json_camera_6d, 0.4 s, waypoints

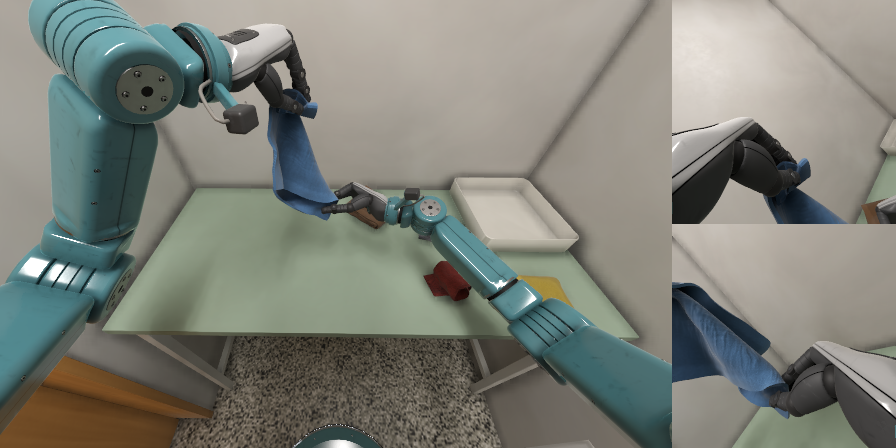R -23 -40 544, -94 31 -16, -33 -69 64, 0, tips 15 38 125, 21 49 125, 5 48 126. L -56 -190 364, 32 14 94, -37 93 -1, 2, tips 17 -35 125, 22 -52 126, 6 -52 127. Base. Head -5 46. Camera 1365, 0 -69 -72
{"right": {"position": [-0.023, -0.040, 0.544], "rotation": [-0.087, -0.654, -0.751, -0.332, -0.692, 0.641], "gripper": 0.000, "thumb": [0.015, 0.038, 0.125], "index": [0.021, 0.049, 0.125], "middle": [0.005, 0.048, 0.126]}, "left": {"position": [-0.056, -0.190, 0.364], "rotation": [0.875, 0.340, -0.344, -0.367, 0.930, -0.015], "gripper": 0.002, "thumb": [0.017, -0.035, 0.125], "index": [0.022, -0.052, 0.126], "middle": [0.006, -0.052, 0.127]}, "base": [0.000, 0.000, 0.000], "head": [-0.088, 0.803]}

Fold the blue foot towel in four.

{"right": {"position": [0.007, -0.055, 0.527], "rotation": [-0.283, -0.548, -0.787, -0.295, -0.732, 0.615], "gripper": 0.000, "thumb": [0.019, 0.072, 0.108], "index": [0.018, 0.028, 0.114], "middle": [0.005, 0.036, 0.119]}, "left": {"position": [-0.080, -0.181, 0.374], "rotation": [0.883, 0.311, -0.351, -0.364, 0.926, -0.097], "gripper": 0.000, "thumb": [0.019, -0.070, 0.108], "index": [0.019, -0.027, 0.114], "middle": [0.005, -0.037, 0.119]}, "base": [0.000, 0.000, 0.000], "head": [-0.087, 0.803]}
